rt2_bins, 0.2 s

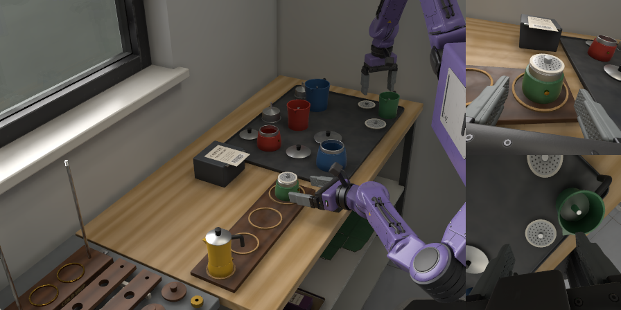R 194 -547 126, 1 1 -100, -96 -27 -1, 85. L 476 -66 56, 74 -62 -26, -65 -76 0, 88. Camera 592 1180 940, 5 -85 -52, -100 -3 -5

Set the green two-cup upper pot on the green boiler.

0 100 108 120 128 128 112 25 128 128 128 128 128 128 16
